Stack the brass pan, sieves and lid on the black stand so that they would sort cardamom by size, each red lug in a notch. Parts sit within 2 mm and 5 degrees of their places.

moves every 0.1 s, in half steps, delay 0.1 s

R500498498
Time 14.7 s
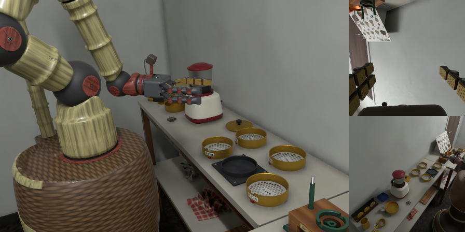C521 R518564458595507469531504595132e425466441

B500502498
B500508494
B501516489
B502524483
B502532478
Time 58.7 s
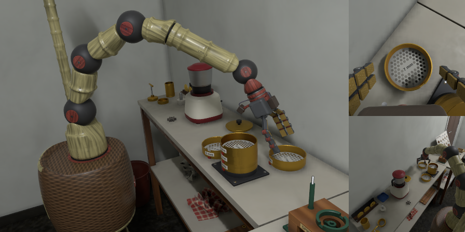C521 R582629483539588475447500415132e460521523

hold
R498506500
R498516498502498500500
R502526496
R508528494
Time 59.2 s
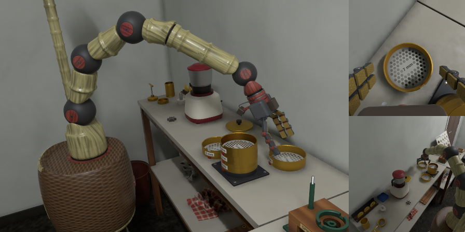C521 R582630483540589476447501415132e461521523

R512530494
R512530494
R508524496
R504514498
hold
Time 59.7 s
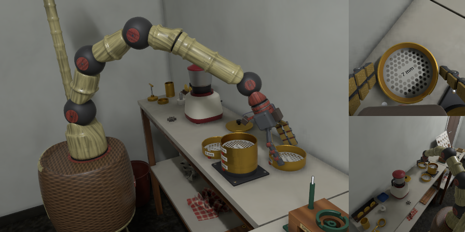C521 R585639480540589476448501415132e466527521

hold
hold
hold
R498498500500500500473
hold
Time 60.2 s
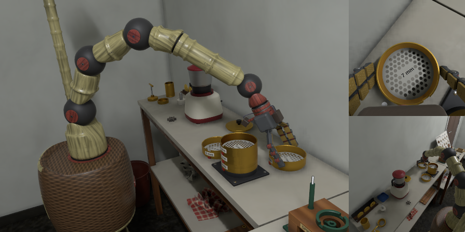C521 R585640480540589476448501415132e466527521

R498496502
hold
hold
hold
hold
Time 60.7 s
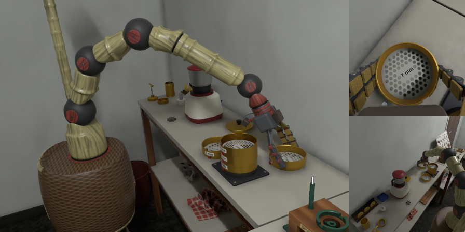C521 R585640480540589476448501415119e466527521

hold
hold
hold
R498490500
R502462502500498500500
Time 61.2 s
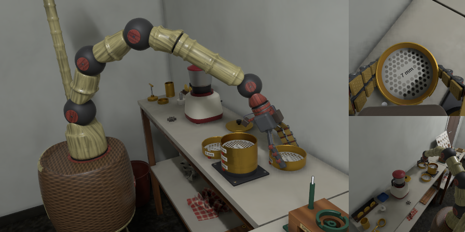C521 R585640480540589476448501415119e466527521

R504424502500494500500
R500386502500490500500
R490372500502486502500
R468372493502482502500
R442386485502482504500
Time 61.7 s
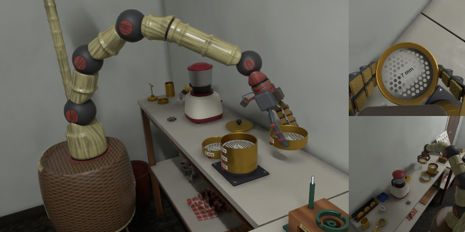C521 R584614480541589481457501410119e458517521

R412410481502480504500
R390436484502480504500
R376464486500480504500
R372486490500482504500
R384510496500486504500
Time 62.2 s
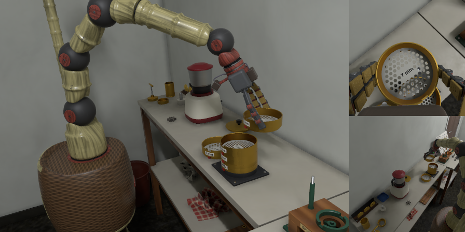C521 R557599476543590490474501404119e434503523

R406526499502490504500
R442538501502492504500
R472540500
R492526502
R496508502
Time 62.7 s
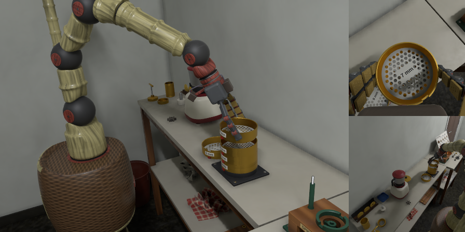C521 R544608475541591493479502402119e427502523

R496494502498500500500
hold
hold
R498506500
R498514498
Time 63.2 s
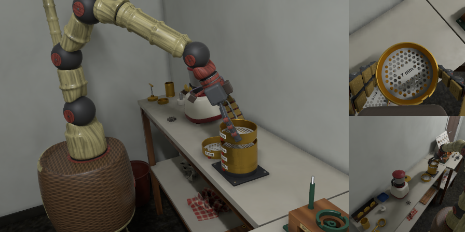C521 R543608475541591493479501402119e428502524

R498514500
R498508502
R498504502500500498500
R498502502500500496500
R496502500498500494500
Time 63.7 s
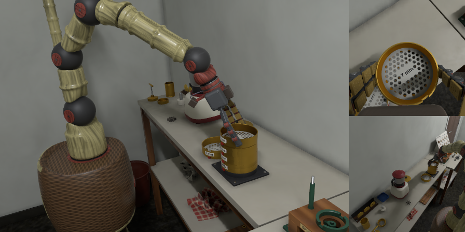C521 R544612475542590493479502402119e428502523

R494504502498500492500
R496502502
R496500502500500498500
hold
hold
R498500500500500500513
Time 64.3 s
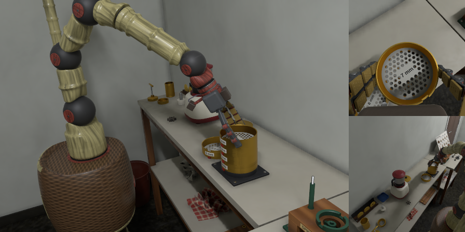C521 R543613475546589492480501402119e427502523

hold
hold
hold
hold
hold
R494490502
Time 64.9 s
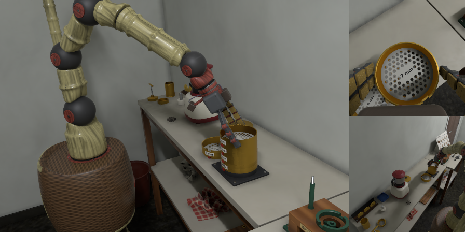C521 R543613475546589492480502402132e427503523

R486470504
R474448508
R456440523500498500500
R443448537
R431466557500496502500
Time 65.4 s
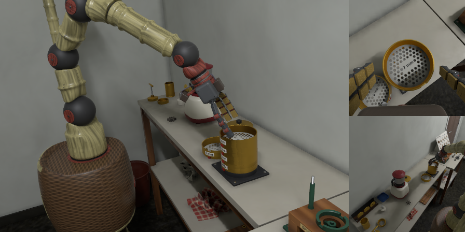C521 R535603479546588492480501402132e417498529

R425488575500494504500
R431520587500494504500
R449548591500494504500
R473572586500494504500
R495580580500494504500
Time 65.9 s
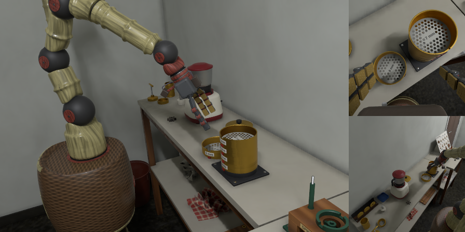C521 R521609500544589493485500401132e404496537

R511578566502494504500
R521568552
R520556530
R516542510
R508520500
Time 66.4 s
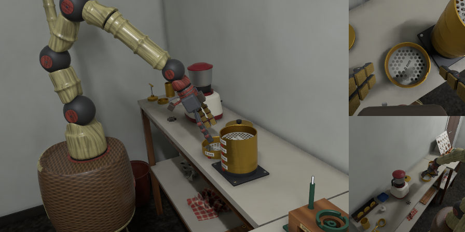C521 R525627511542590495487500401132e414500536

R502504498
hold
R498496500500498500500
hold
hold
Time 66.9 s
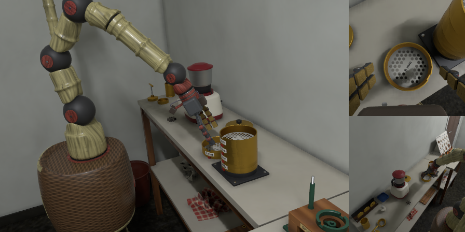C521 R526628511543590495488500401132e415500535

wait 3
R498498498
hold
Re488518504
hold
R496496500
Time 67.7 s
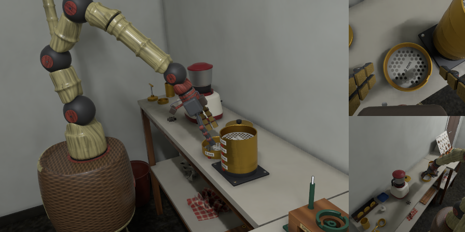C521 R526628511542590495488500401132e414501536

R498500500
R498510498502500500500
R500520498
R504526498
R510530500
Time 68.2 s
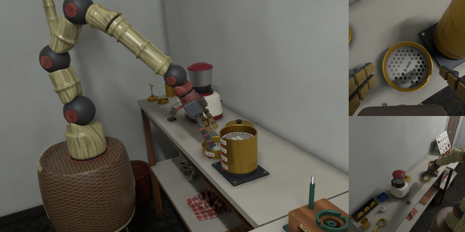C521 R526631511542590496488501401132e417503535

R514530498500500500500
R512526498
R508518498
R502510500
hold
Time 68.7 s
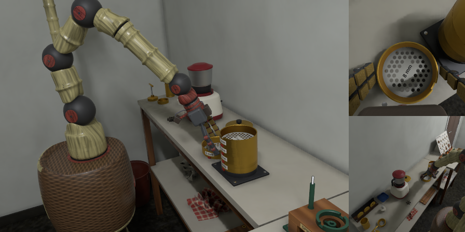C521 R529639510542591496488501401132e423505533

hold
hold
R498498500500500500473
hold
hold
hold
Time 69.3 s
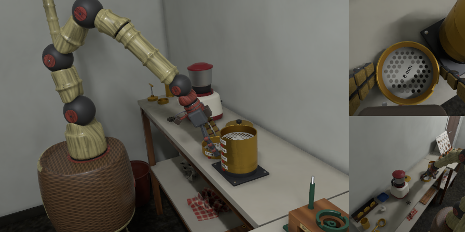C521 R529639510542591496488501401132e423505533

hold
hold
hold
hold
hold
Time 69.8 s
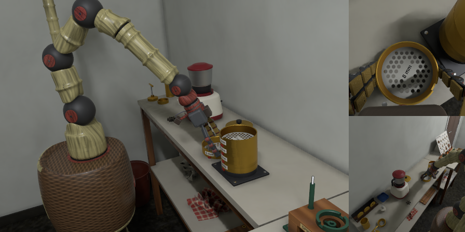C521 R529639510542591496488501401119e423505533

hold
R498480502500502500500
R496450504500506500500
R496414508500510500500
R492388512500514502500
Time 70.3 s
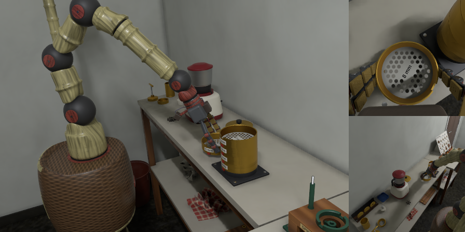C521 R529630511542591494484501401119e418502535

R494376510500520502500
R498372500502524502500
R504378480502526504500
R511386458502526504500
R521406432500526504500
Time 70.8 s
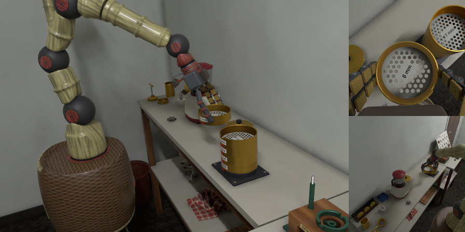C521 R529600509538592487465501406119e407495538

R529430410500526502500
R536460395500526502500
R540486389500524502500
R540510397498520500500
R535524413498516500500
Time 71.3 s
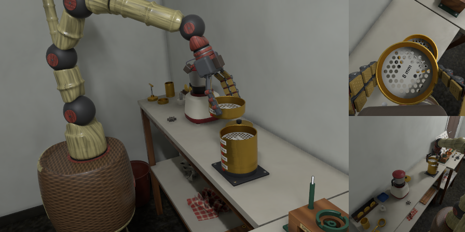C521 R539592483532593481446501416119e421497531

R523534442498512500500
R512536472
R502530494498504498500
R498512502
hold
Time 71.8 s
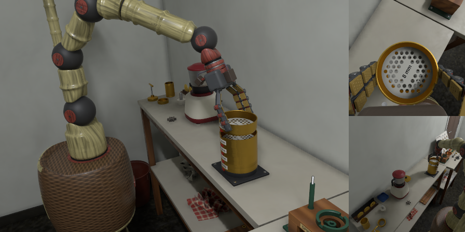C521 R543600475530593478440501420119e428500527

hold
hold
hold
hold
R498496504
hold
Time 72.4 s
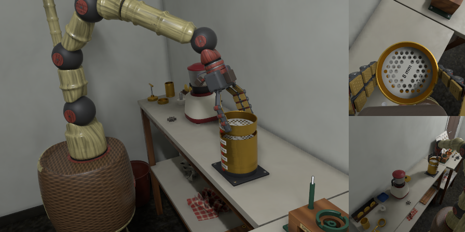C521 R543600475530593478440501420119e428500527

hold
hold
R498504502
R498512500
R498514500
R498510502
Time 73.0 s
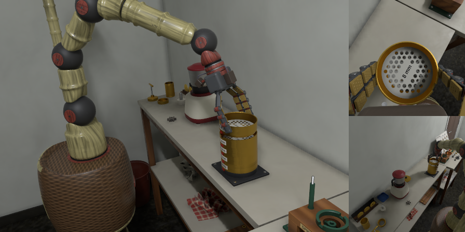C521 R543602475530593478440501420119e429501527

R496504502498500498500
R496502502498500496500
R498502502496500494500
R498504502496500494500
R498502504496500496500
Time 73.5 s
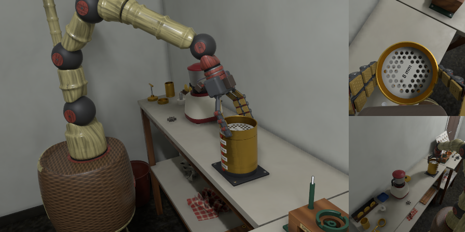C521 R543605475533591476440501420119e428501527

hold
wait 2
R496496500
Re498510502
hold
R496498500
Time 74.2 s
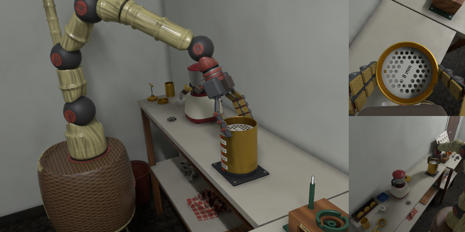C521 R543605475534591475440501420119e427501528

hold
hold
R498500500500500500513
hold
hold
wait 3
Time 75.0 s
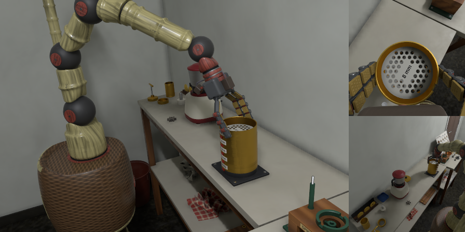C521 R543606475534591475440501420127e428502527

hold
hold
R492480506
R484452512
R476432518
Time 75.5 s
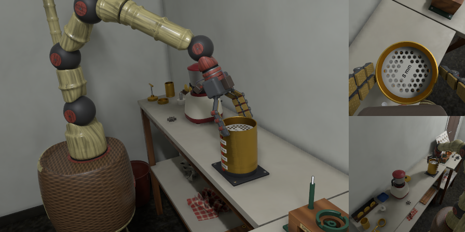C521 R542604475534591475440501420132e427501528

R474430518
R482446514
R492474508
R498494502
hold
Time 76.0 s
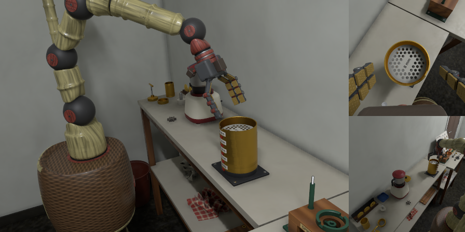C521 R538592479534591475440501420132e419498531

hold
hold
hold
R496494502
hold
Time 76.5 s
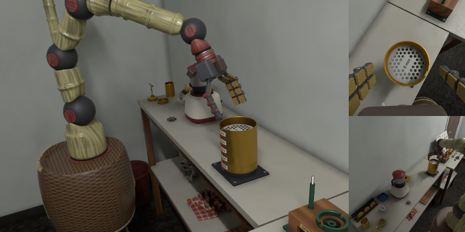C521 R538591478534591475440501420132e419498531

hold
hold
R505488534500496500460
R511478570500492500460
R516478602500488500460
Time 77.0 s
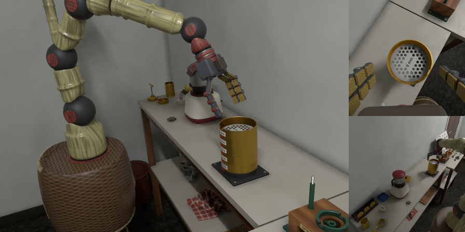C521 R540589485535591476442501418132e418497533

R516488616502484502500
R516502622502482502460
R516514620502480502460
R516526618504478504460
R518532616504478504460
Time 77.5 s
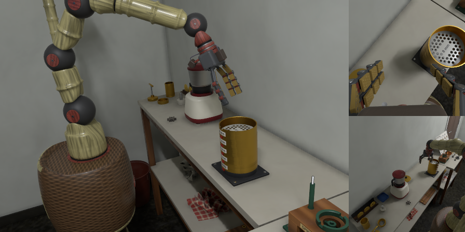C521 R544591516536592482456500410093e418497539

R518542614504478504460
R518548612502476502460
R518552608502476502466
R520556606502478502500
R524562600504480502500
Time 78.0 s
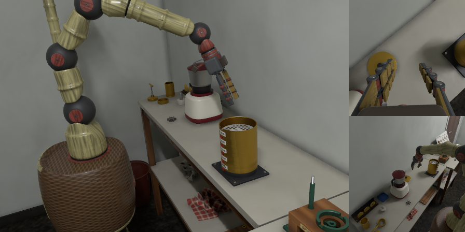C521 R549604545536593490474499403047e426500544

R525566594504482502500
R521564580502486502500
R519558564502488502500
R517550536502492500500
R514542512502496500500
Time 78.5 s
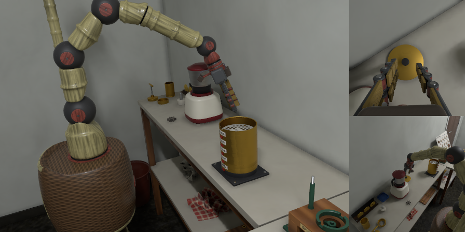C521 R555620564535594494486499401041e437506550

R508522498502498500500
R502506496
R498496498
hold
hold
